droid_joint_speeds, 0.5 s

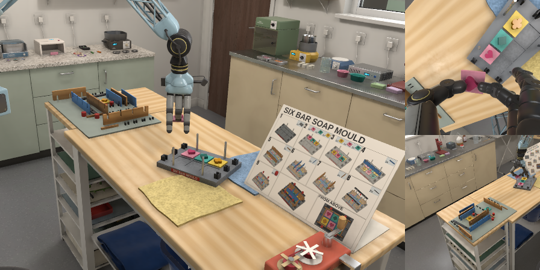R joints 21 45 -21 97 30 42 87, 655 -400 157, 9 4 -100, -82 -57 -10, 21, tips 0 -24 158, 30 94 176, 0 20 160, -30 94 176. Torso joints 627. Camera -442 -1201 681, 77 49 -40, 55 -83 5

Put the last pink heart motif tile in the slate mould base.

[0.18, 0.10, -0.21, -0.06, 0.27, -0.02, 0.51, 0.96, 0.000, 0.000, 0.000, 0.000, 0.000, 0.000, 0.000, 0.000, 0.000, 0.000, 0.000, 0.000, 0.000]
